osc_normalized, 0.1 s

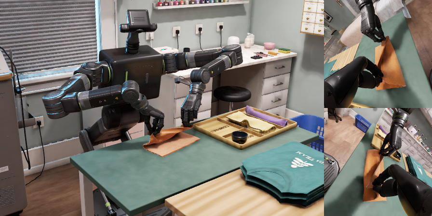R 448 -116 72, 0 0 -100, 15 99 0, 0, tips 16 38 125, 24 49 125, 6 50 124, -10 43 56, -22 42 51. L 440 64 68, 0 0 -100, -52 85 0, 0, tips 14 -40 125, 24 -51 125, 6 -53 125, -10 -43 56, -22 -42 51. Base. Camera 1764 -915 738, -79 51 -34, 54 84 1

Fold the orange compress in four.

[0.033, 0.008, -0.054, 0.000, 0.000, 0.000, 1.00, 0.000, 0.000, 0.000, 0.000, 0.000, 0.000, 0.000, 0.000, 0.000, 0.000, 0.000, 0.000, 0.000, 0.000, 0.000, 0.038, 0.007, -0.055, 0.000, 0.000, 0.000, 1.00, 0.000, 0.000, 0.000, 0.000, 0.000, 0.000, 0.000, 0.000, 0.000, 0.000, 0.000, 0.000, 0.000, 0.000, 0.000, 0.000, 0.000, 0.000]
